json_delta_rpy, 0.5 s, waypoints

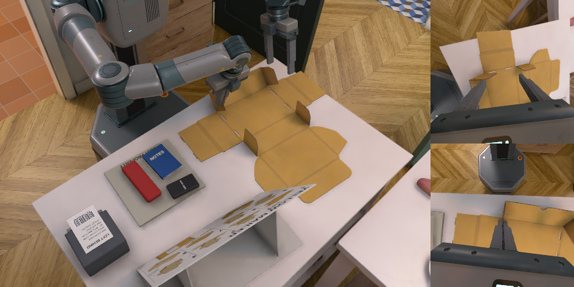R 573 -31 70, -23 4 -97, 16 99 0, 2. L 635 190 140, 29 -5 -95, 94 -16 30, 95. Base. Camera 1187 -677 1021, -42 43 -80, 69 72 3

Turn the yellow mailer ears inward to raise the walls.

{"right": {"position": {"x": 6.9, "y": -0.3, "z": -4.8}, "rotation": {"roll": 1.1, "pitch": 6.2, "yaw": 0.0}, "grip": 0.33}, "left": {"position": {"x": -1.2, "y": 0.0, "z": -31.0}, "rotation": {"roll": -0.1, "pitch": 0.0, "yaw": 0.0}}}
